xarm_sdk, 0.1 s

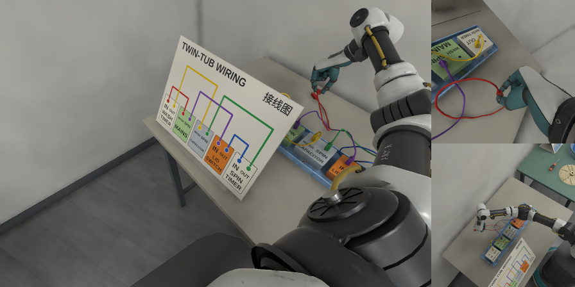R 355 -700 104, -17 -2 -99, 93 33 -17, 1, tips 15 35 124, 16 57 125, 7 45 63, -10 43 56, -22 42 50. Base. Camera 82 -51 557, 48 -36 -80, -56 -83 3
arm.set_servo_cartesian([355.3, -699.6, 103.7, -170.3, -2.2, 109.0])
arm.set_gripper_position(13)
arm.move_thumb(15.4, 34.6, 124.1)
arm.move_index(16.2, 57.4, 125.2)
arm.move_middle(6.5, 44.7, 62.6)
arm.move_ring(-9.9, 42.5, 55.8)
arm.move_little(-21.9, 42.0, 50.5)
base.move(0.0, 0.0, 0.0)

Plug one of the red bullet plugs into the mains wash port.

arm.set_servo_cartesian([359.7, -654.2, 97.1, -176.7, -16.9, 105.5])
arm.set_gripper_position(4)
arm.move_thumb(18.2, 47.6, 120.1)
arm.move_index(17.6, 46.7, 121.1)
arm.move_middle(6.5, 44.8, 63.3)
arm.move_ring(-9.9, 43.3, 55.9)
arm.move_little(-21.5, 42.0, 50.3)
base.move(-0.1, 0.2, 0.0)
